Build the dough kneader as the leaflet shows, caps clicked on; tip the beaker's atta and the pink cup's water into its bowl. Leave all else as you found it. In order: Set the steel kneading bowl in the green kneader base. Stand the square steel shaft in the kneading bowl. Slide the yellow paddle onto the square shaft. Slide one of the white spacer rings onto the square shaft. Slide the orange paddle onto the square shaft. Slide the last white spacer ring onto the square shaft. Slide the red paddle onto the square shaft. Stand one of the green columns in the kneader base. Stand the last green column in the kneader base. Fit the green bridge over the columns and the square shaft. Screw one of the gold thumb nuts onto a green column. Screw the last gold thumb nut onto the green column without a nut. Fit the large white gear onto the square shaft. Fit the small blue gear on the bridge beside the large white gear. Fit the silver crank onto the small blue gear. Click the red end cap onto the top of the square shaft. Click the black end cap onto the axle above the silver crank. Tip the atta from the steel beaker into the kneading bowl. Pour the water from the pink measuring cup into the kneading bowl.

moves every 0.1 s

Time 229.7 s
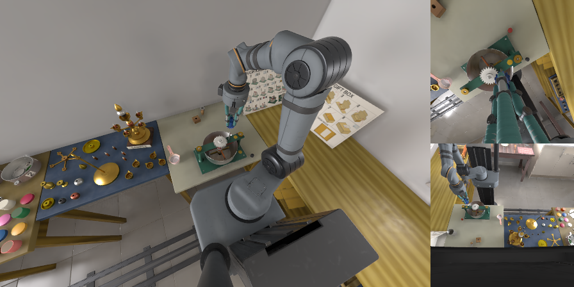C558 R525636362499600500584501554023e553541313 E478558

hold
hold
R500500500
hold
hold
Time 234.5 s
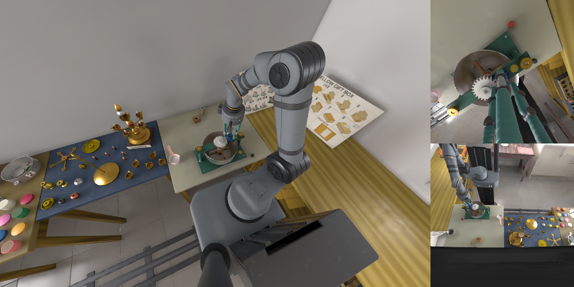C558 R526659359500600501587500550038e549546321 E478558

R497471505500503500510
R493468513501507500500
R487475524501511500500
R481488535501516501500
R477503542501519501500
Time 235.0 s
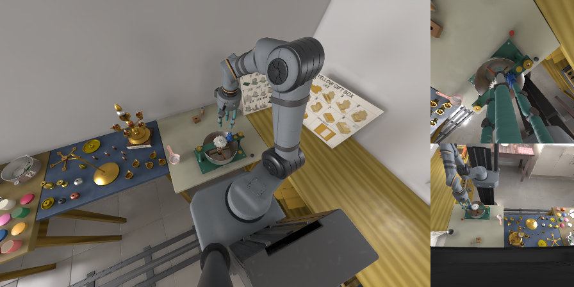C558 R519647371499600502595500531048e548545323 E478558

R475514545502521501500
R475520546503521501500
R475523546503521502500e478525536
R475523546503521502500
R475523546504521502500
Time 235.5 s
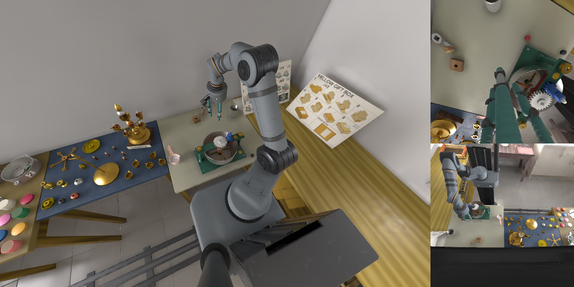C558 R506658395498600505600502492048e534557343 E478558

R474523547504521503500
R474524547503522503500
R475523546503521503500
R475524547504521503500
R475523546504521503500
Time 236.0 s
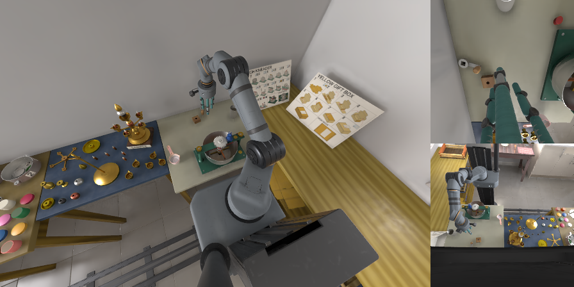C558 R494669418497600509590507458048e521574362 E478558

R475522545503521503500
R478520540503518503500
R482517533503514503500
R487512523503511502500
R493506514502506501500
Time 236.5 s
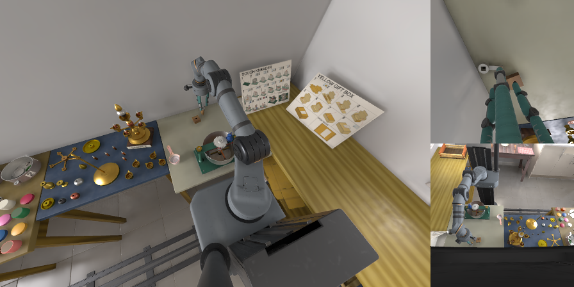C558 R483679437496599513573512432048e509592374 E478558

R497503507
R499501503501501500500
hold
hold
hold
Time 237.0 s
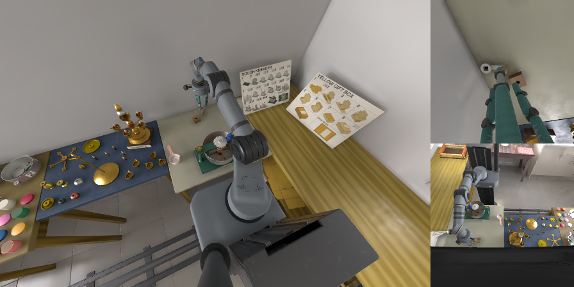C558 R483679438496599514572513431048e508593375 E478558

R501505500
R501510501
R500518501
R500524502
R500527502500499500500e500520503
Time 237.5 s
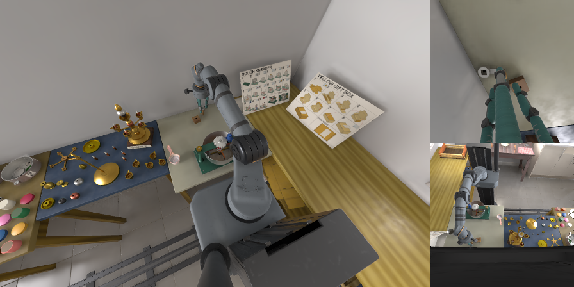C558 R483688438496599514572512431048e508598376 E478558

R500526502e500521503
R499522502
R499516502
R499510501
R500505501501500501467
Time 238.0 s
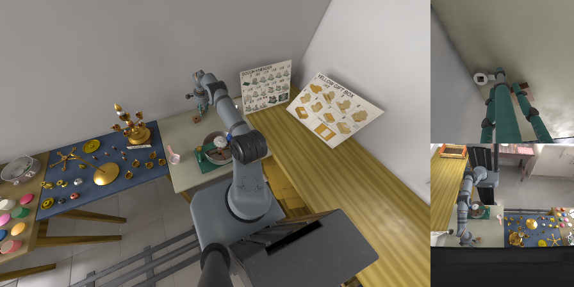C558 R483697439496599514572513432048e507606377 E478558

R501502501
R501500500500500500500
hold
hold
hold
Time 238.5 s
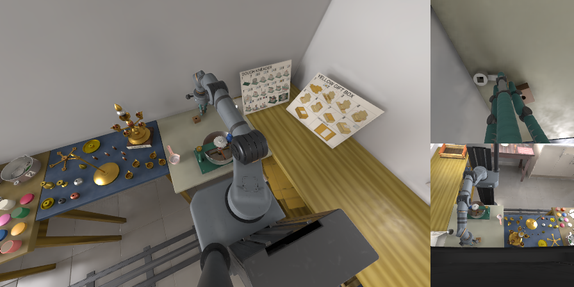C558 R483698439496599514572513432024e507606377 E478558

hold
hold
hold
R500497500
R501492498
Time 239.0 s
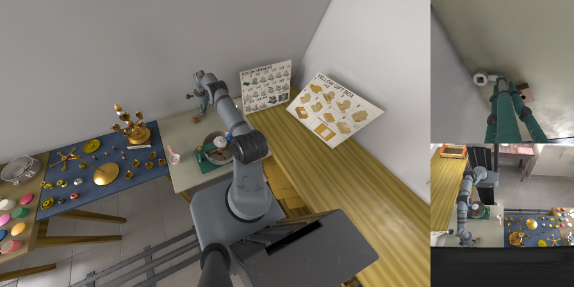C558 R483697439496599514572513432023e507606377 E478558

R506484492500497500500
R512478484500493500500
R519473474499489500500
R524471465498486499500
R528470460498484499500
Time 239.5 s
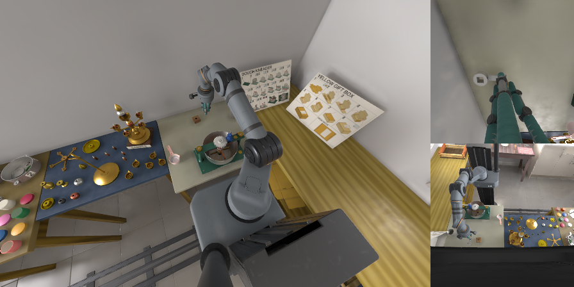C558 R491683427494599514584513447023e517588369 E478558

R529471457498483499500
R529471457498483499500e531464469
R529471457497483499500
R529471457497483500500
R528471458498483500500
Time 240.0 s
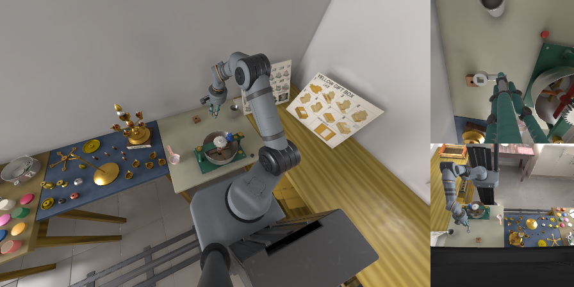C558 R507668403491599510596511475023e534567352 E478558

R529471458498482500500
R529471458498482500500
R528471458498483500500
R528471457498483499500
R528471458499483500500
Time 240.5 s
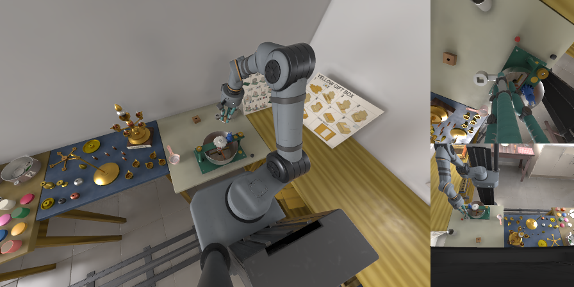C558 R523652380488599507599511508023e550551330 E478558

R529471458499482500500
R528471459499483500500
R526472461499484500500
R522477467498486500500
R517483474498489500500
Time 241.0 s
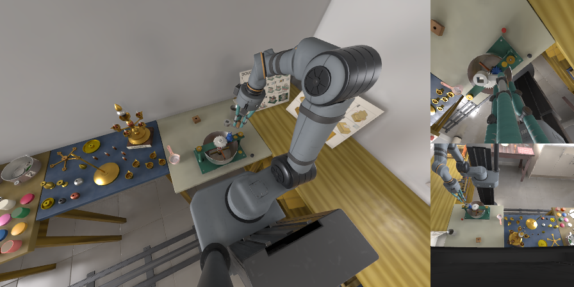C558 R536637360486599503593512536023e562542308 E478558

R510489484499493500500
R505494493499496500500
R502498498
hold
hold
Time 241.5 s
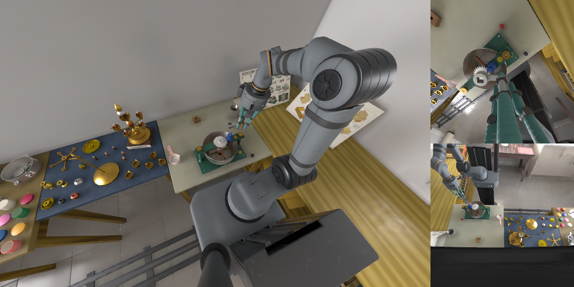C558 R538635357486599502591512540023e565541303 E478558

hold
R500501499
R501504497501501500500
R502508495502502499500
R502511493502502498500
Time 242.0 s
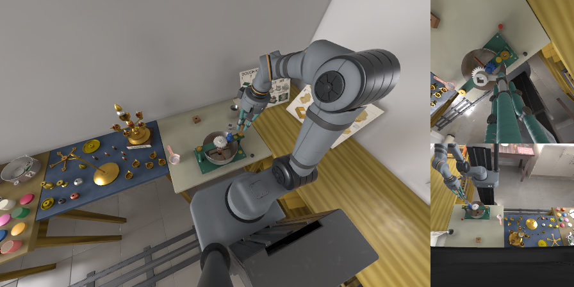C558 R539637356487599503591511539023e565541302 E478558

R502513494
R502513496501501499500
R501512498
R500510499
R500509500
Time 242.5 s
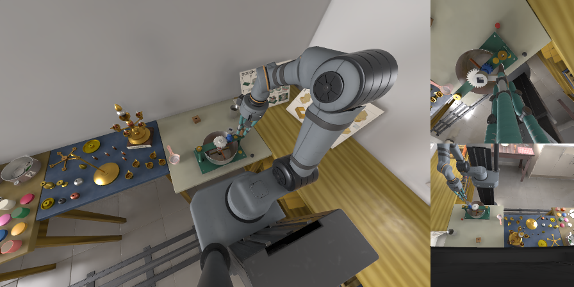C558 R540644354489599505592509538023e565541302 E478558

R500508500
R500507500
R500507500
R500507500
R500507500
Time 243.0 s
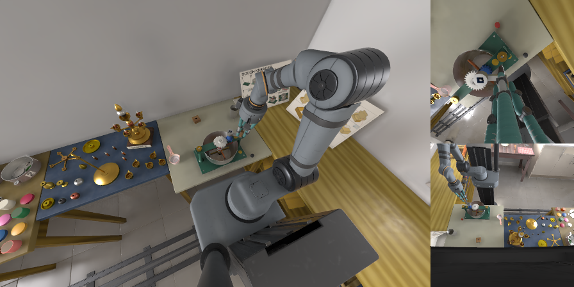C558 R540649354489599505592509538023e564541304 E478558

R500506500
R500506500
R500504500
R500502500
R500501500
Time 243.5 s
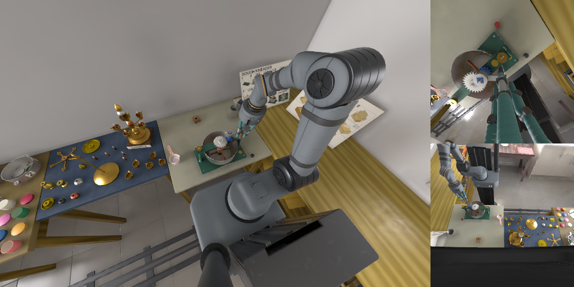C558 R540651354489599505592509538023e563542306 E478558

hold
hold
R500500500500500500514
hold
hold
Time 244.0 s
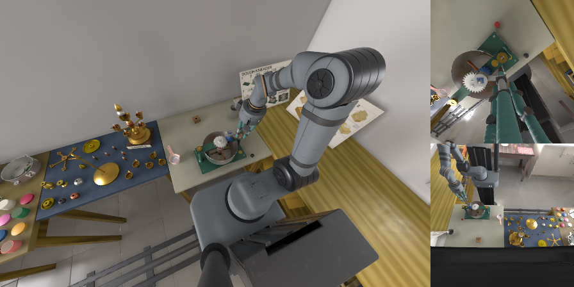C558 R540651354489599505592509538031e563542306 E478558

hold
hold
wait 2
R500497500
R500493500
R501485503499502500500
